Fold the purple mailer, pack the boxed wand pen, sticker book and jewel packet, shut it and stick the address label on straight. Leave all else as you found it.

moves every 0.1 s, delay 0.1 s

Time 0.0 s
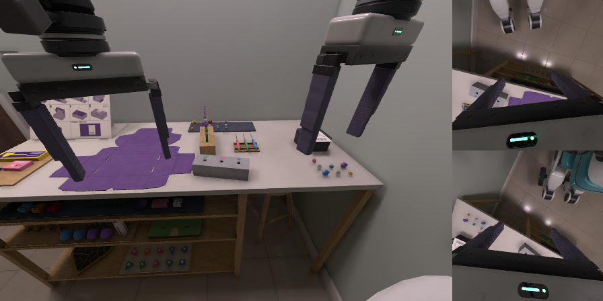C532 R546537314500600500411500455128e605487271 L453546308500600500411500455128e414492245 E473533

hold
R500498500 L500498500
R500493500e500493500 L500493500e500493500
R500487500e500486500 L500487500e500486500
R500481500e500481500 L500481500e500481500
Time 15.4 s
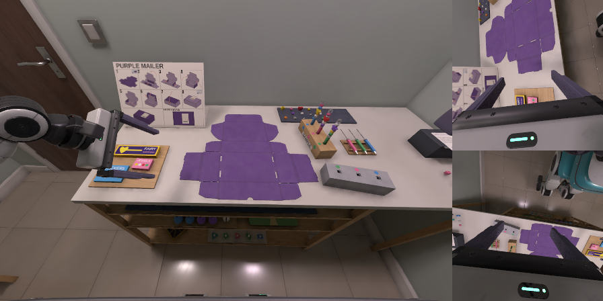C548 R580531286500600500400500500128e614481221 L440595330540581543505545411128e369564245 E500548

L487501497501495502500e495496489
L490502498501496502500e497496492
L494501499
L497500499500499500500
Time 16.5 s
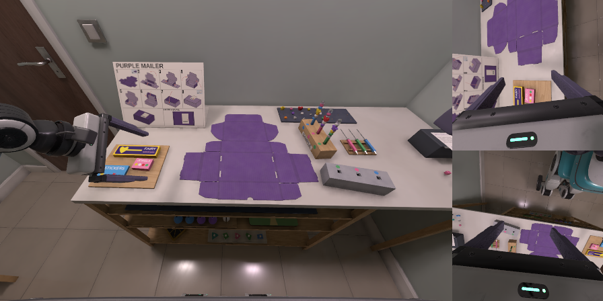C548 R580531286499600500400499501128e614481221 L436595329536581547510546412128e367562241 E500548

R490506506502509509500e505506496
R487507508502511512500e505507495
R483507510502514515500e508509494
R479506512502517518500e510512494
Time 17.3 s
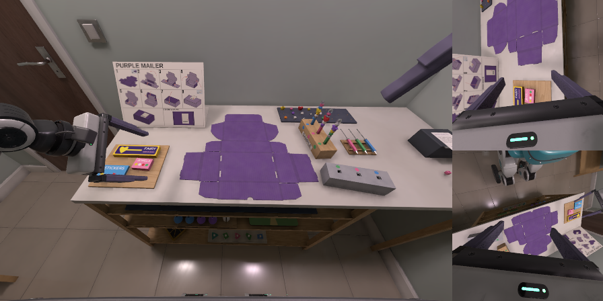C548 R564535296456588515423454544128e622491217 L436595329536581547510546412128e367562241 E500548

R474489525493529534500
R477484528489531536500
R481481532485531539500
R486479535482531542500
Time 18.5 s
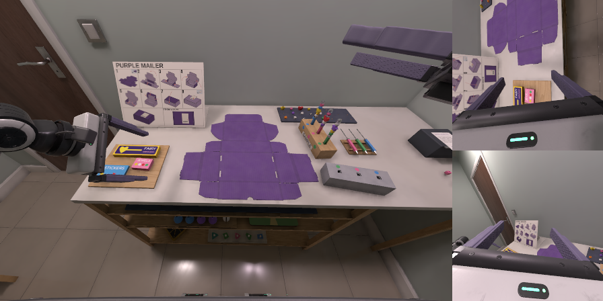C548 R559528340437502577560565547128e635526222 L435595329536581547510546412128e367562241 E500548

R511559522458522545500e503525519
R507562516459523544500
R504565508459524541500
R502564502461524537500e498520524
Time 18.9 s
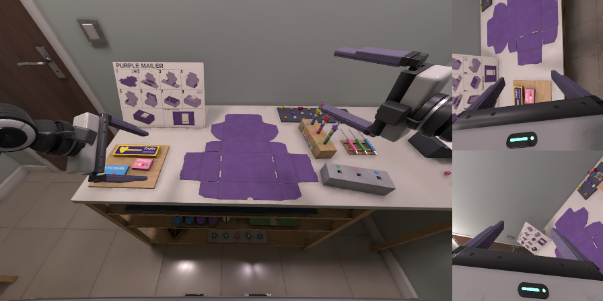C548 R562553349459520589503598479128e636537231 L435595329536581547510546412128e367562241 E500548

R500559497463525534500e497517525
R500551494466526531500e495514526
R500544492469526527500e494511526
R500537490471526523500e493508527
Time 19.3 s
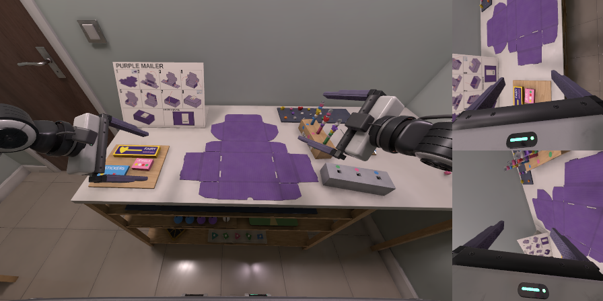C548 R563578347474551582444562444128e634543241 L436595329536581547510546412128e367562241 E500548

R499530487474525520500
R499524486476524517500
R499519485478523514500
R498515484481522511500e491501522
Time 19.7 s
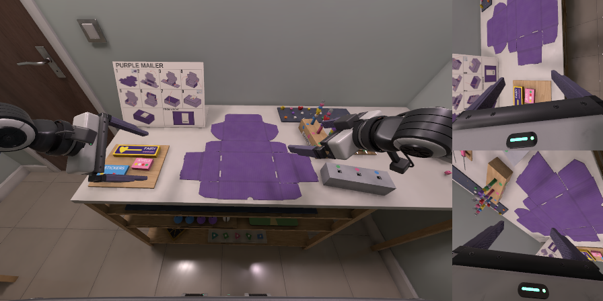C548 R562590342484574566413520456128e631546251 L436595329536581547510546412128e367562241 E500548

R498511485483520508500
R498508485485518507500
R498506486487516505500
R499503487489513504500
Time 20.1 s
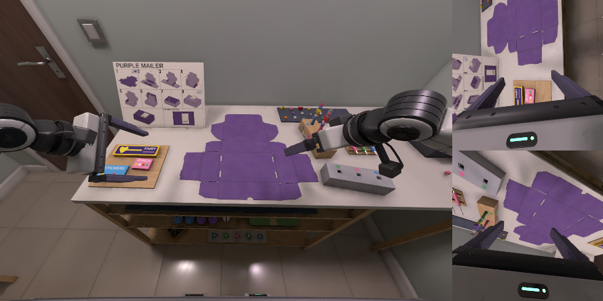C548 R561594335491586550402500481128e627546259 L436595329536581547510546412128e367562241 E500548

R498502489491511503500
R499501491493509502500
R499501493494506501500
R500500495496504500500
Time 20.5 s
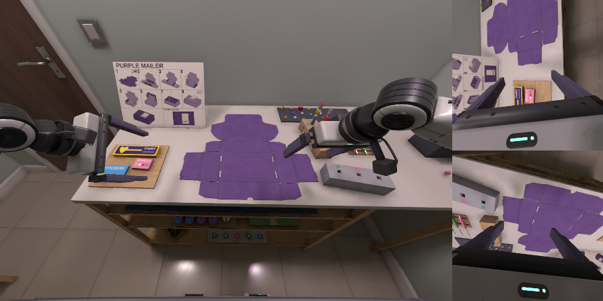C548 R561595330494592540400495497128e625547262 L436595329536581547510546412128e367562241 E500548

hold
hold
hold
R504509516501500500460e498500503 L513508517499494497460
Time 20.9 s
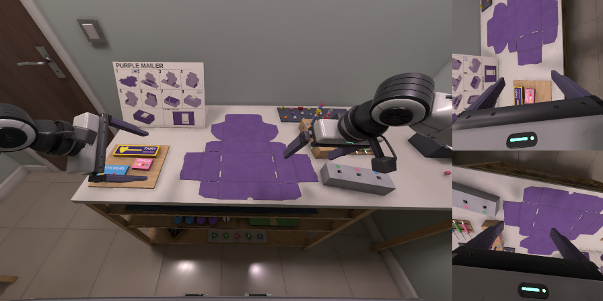C548 R561595329495593537400495500128e625547263 L436595329536581547510546412128e367562241 E500548

R508517532503501499460 L527515534498487495460
R510520539504501499460 L534518542498485494460
R510519537504501499500 L534517541499485493460
R510518537504501498460 L533516539499485493460
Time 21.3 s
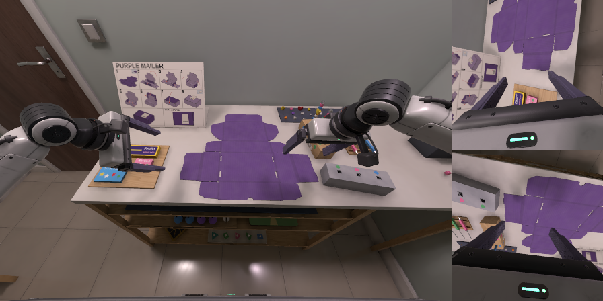C548 R564602342497591541400496501101e622550266 L446602343534580550528542414092e381577257 E500548

R510519538504501498460 L533517540499485493460
R510519538505501499460 L533518541499485493460
R510519538505501499460 L532517540499485493460
R510520537505501498468 L532516540499485493475e552519521
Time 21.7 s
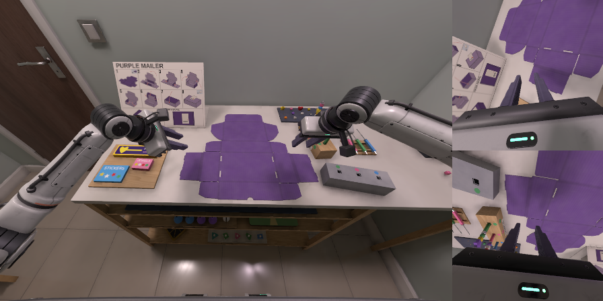C548 R568610358499589546400498502022e617554272 L461609360530578555550536421015e399585270 E500548

R509522534 L531519539499486493500e561523514
R507530523503500499500 L523530529500490495500e557525501
R504534511 L513538517500493497500e545524490
R500523503 L505528506e526516490
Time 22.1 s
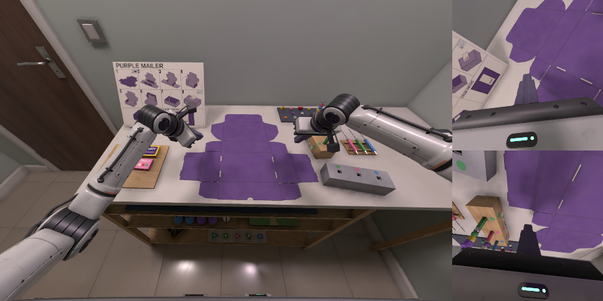C548 R571622370501587549400500503000e612559275 L472620374528577558566529430000e423595272 E500548

R500508501 L501511502
hold
hold
R500514501 L500514500
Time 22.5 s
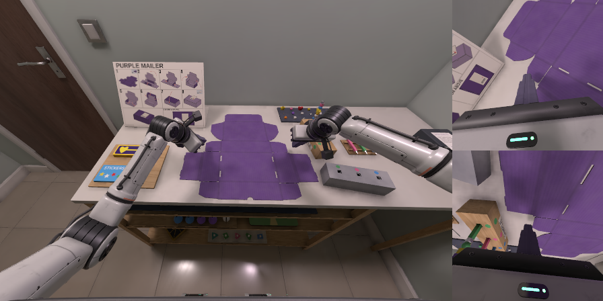C548 R572626371501587550400500503000e612560275 L473625375527576559567529432000e425596271 E500548

R500527501e496507501 L499527500
R499525500 L499524500
R500512500 L500513500
R500507500 L500508500
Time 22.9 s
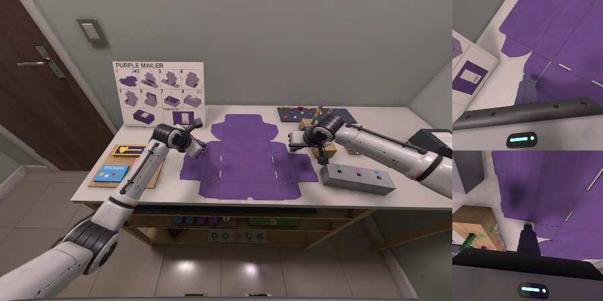C548 R571634371501587550400500503000e610562275 L473633375527576559567529432000e426598268 E500548

R500506500 L500508499
hold
hold
R495504490 L495505489
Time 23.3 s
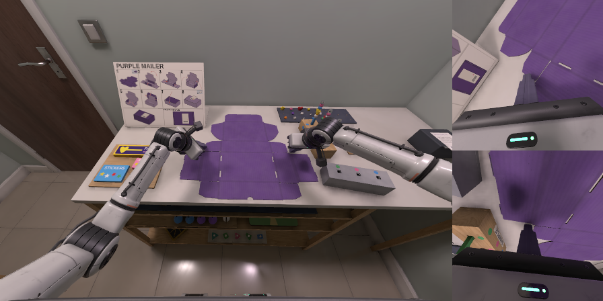C548 R571635372502586550400500503000e610563276 L473634376527575560568529432000e426599268 E500548

R490503479 L491504477499499501500e493511480
R485502468499499500500 L486503466e495515470
R483502465 L484503461498499500500e493515467
R482502465499499501500 L484503462498499500500e496515465
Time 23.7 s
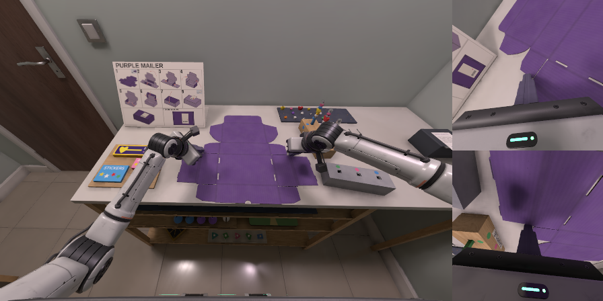C548 R567635362502586551400501502000e614563271 L469634366526575561568530433000e423605256 E500548

R482503465 L484503462e497513465
R483502466498498501500 L484503462498499501500e492510466
R483503467 L484503465e487506469
R486502471 L486503469499499500500
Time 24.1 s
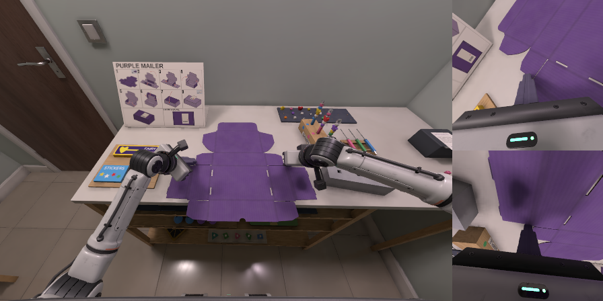C548 R561635348501586551400500501000e617564266 L462634350525575561569530434000e419609242 E500548

R488502476 L489503474e496504475
R493502486499499500500 L494503484e501503485
L498503493
hold
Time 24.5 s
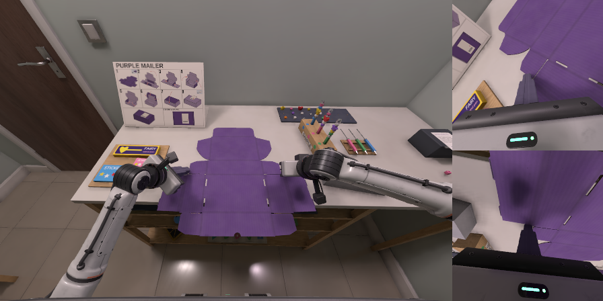C548 R557635341500586550400500500000e618564265 L459634342525575561570529435000e419610235 E500548

hold
R494483500499500501540 L500485505
R488466499499500501540 L501469514499500498500
R480467490499500500540 L506471531501500494500
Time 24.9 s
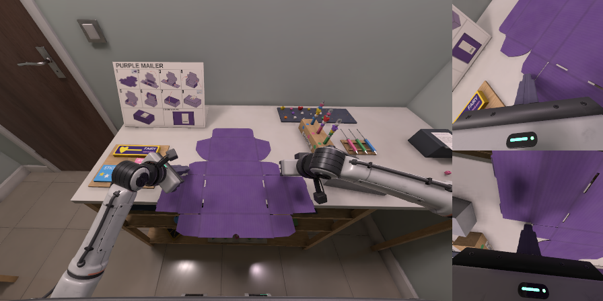C548 R554627340500587550400499500000e618563266 L459627345526575560570528435000e419609240 E500548

R472483475497500500540 L512488542501500491500e510492535
R470495466495500500540 L514497547501499490500e512491534
R471500462494500500540 L514498548502499490500e513490533
R472503459494500500540 L514498548502499490500
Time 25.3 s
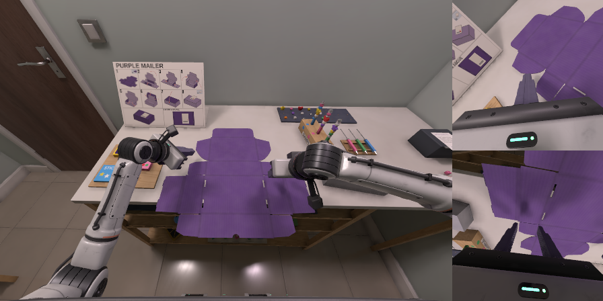C548 R542623327500590544400499500075e613565271 L464624364536570562574519435000e425605255 E500548

R472503459494500500540e483510512 L514498548502499490500
R472503459494500500534e480511513 L515499548502499490500
R472502459494500500500e476514513 L514500549502500490500
R472503458494500500500e473516513 L513501549503499490500
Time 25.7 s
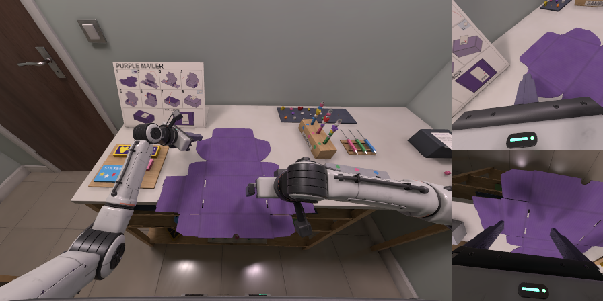C548 R530624308500593537400500500128e605570276 L471624385546563563576509436000e431598270 E500548

R472504462495500500500 L511504546502499492500
R476510473496499500500 L507510538501499495500
R482517485 L502513531
R484520491498500500500 L499516526
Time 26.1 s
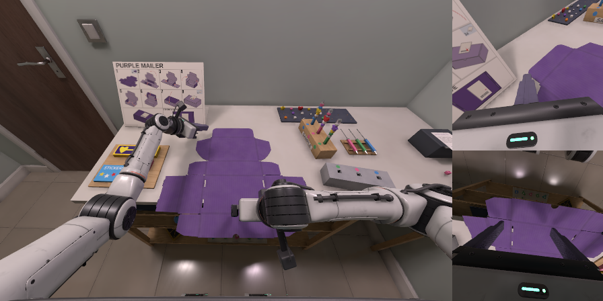C548 R520628296500595532400500500128e594577279 L474627402551558564577503436000e436585284 E500548

R488518494 L500514517
R495515498 L499512507
R500513499 L499508501
R501512500
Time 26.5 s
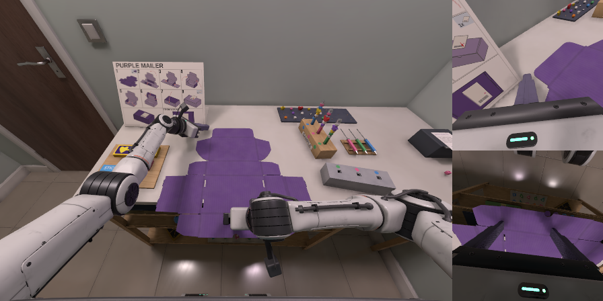C548 R517635295500595531400500500128e591581278 L474632406550558564577503437000e438578289 E500548

R500509500
hold
hold
R500501500 L504501500
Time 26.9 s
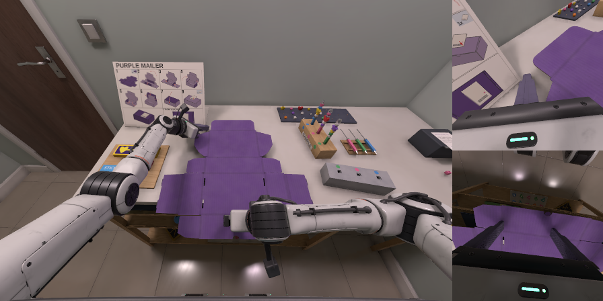C548 R517638295500595531400500500128e592581278 L474632406550558565577504437000e438578289 E500548

R500503500 L508501499
L514500498
L516499498
L511496498500501498500
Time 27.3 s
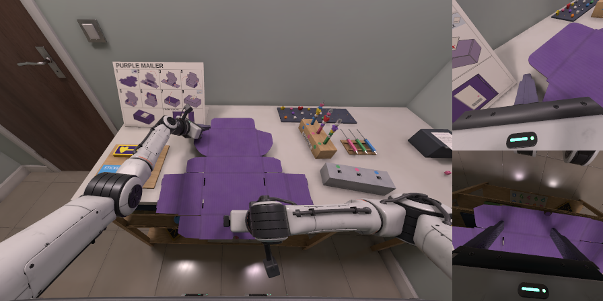C548 R517638295500595531400500500128e592582277 L479632406550558565577504437000e440579289 E500548

R500497500 L505492497500503497500
R501482505504500500500 L501490498500504497500
R502469512508500500500e499488510 L500490498500503498500
R502475519513500500500 L500493499
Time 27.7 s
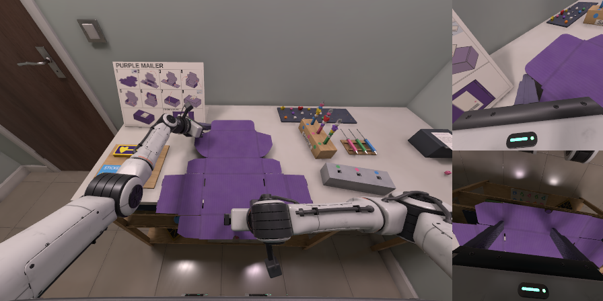C548 R517631297500593536400500500128e591579279 L481628405555556562575501434000e440579289 E500548

R503489524517500500500
R505497527519500500500
R505498527520499500500
R504499526520499500500
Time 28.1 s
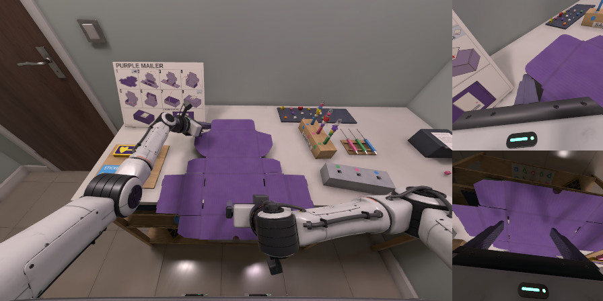C548 R519628308500580560400500499128e594578279 L481628405555556562575501433000e439579289 E500548

R504499526519500500500e505500497
R504499525519500500500e503501497
R503500522520500500500e502504496
R503503514520500500500e499510493
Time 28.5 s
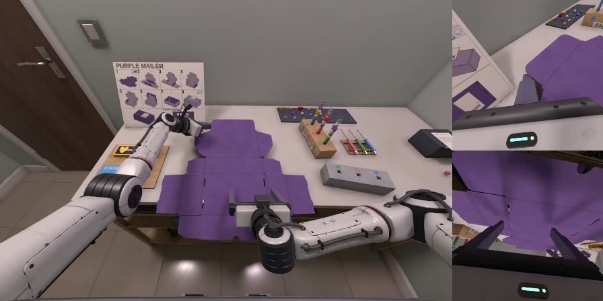C548 R521628319500559580400500499128e595580277 L481628405555556562575501433000e440579289 E500548

R501505505519500501500e495514492
R500507500519500501500e492516491
R500507499518500500500e490516491
R500507499512500500500e493511494
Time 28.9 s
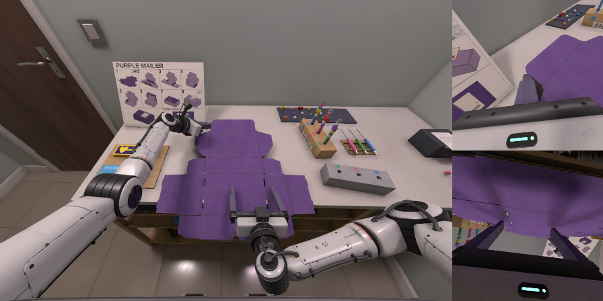C548 R521631320499535594400500499128e592586273 L481628405555556562575501433000e440579289 E500548

R499508499
R500510499
R500510500
R500509500
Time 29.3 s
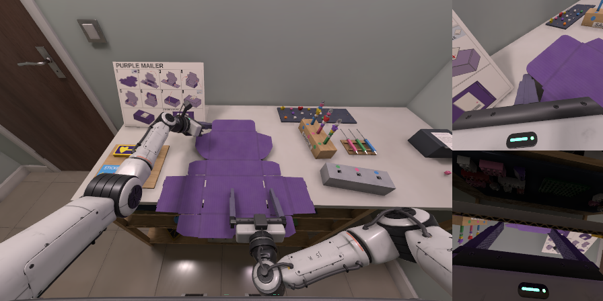C548 R521633320499529596400500499128e590588273 L481628405555556562575501433000e440579289 E500548

R501509498
hold
hold
hold
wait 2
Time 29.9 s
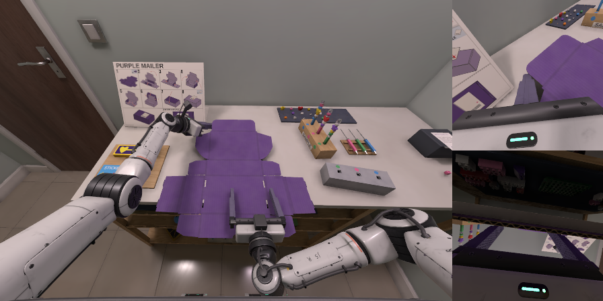C548 R521633320499528596400500499128e590588272 L481628405555556562575501433000e440579289 E500548

L501501501
hold
hold
L505478495500506497500
L509457489501511495500
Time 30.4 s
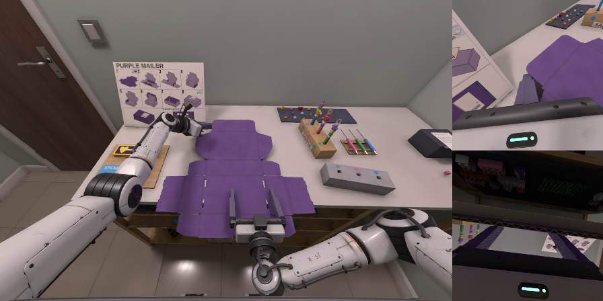C548 R521633320499528596400500499128e590588272 L482624404558555560572499431000e439579289 E500548

L508451483502514496500
L506455478502515498500
L505460475504517500500
L506465474505518501500e487497500
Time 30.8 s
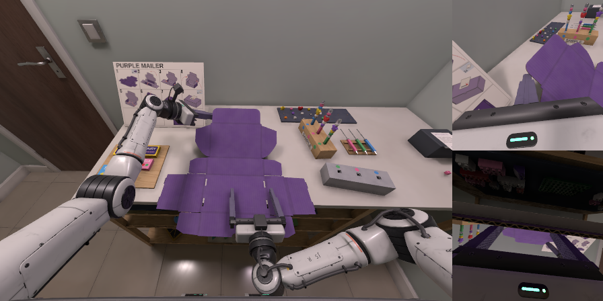C548 R521633320499528596400500499128e590588272 L484604395571551548556501417000e435579288 E500548

L506469471506518501500
L506472469507518501500
L505476467507517502500
L505479467507518503500
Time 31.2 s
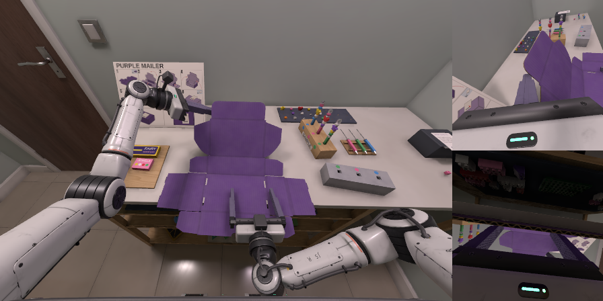C548 R521633320499528596400500499128e590588272 L486591382581549534532511406000e430580288 E500548

L505481464506518503500
L504482461506517502500
L504486462507517502500
L503489465507518502500
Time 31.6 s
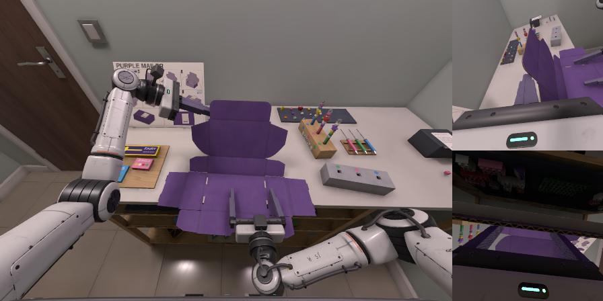C548 R521633320499528596400500499128e590588273 L487583366585550518507522403000e427581286 E500548

L502491466506518502500
L501493465506518502500
L499496465505518501500e486498498
L498500465504518501500e478496498
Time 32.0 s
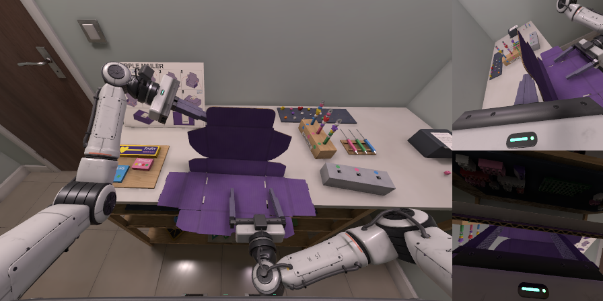C548 R521633320499528596400500499128e590588272 L487580350586551499481531407000e423581285 E500548

L496510466505517501500e476500493
L495523466506515500500e476507486
R501509499 L496537470506512500500e482516479
L497546477507508500500
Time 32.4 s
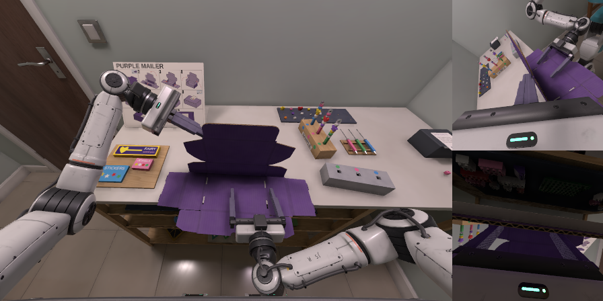C548 R521633320499528596400500499128e590588273 L485589336584553486461539417000e413585279 E500548

L498550485509505500500
L499552492511503500500
L500553498513502502500
L499551502515502504500
